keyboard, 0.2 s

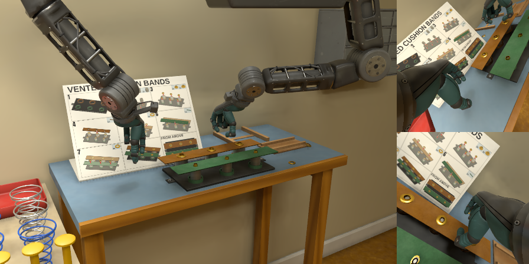R 79 405 1206, -4 100 0, -53 -2 84, 26, tips 16 17 107, 17 73 108, 6 43 74, -10 40 66. L -169 391 1001, 1 100 0, 0 0 -100, 51, tips 15 -14 125, 24 -80 125, 7 -80 125, -10 -40 66. Base. Camera 500, 0 31 95, 100 0 0

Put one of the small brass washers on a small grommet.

R> a3 w29 q1 x3 thumb 0 -4 2 index 1 -3 -1 middle 0 0 -2 ring 0 0 -2 L> x1
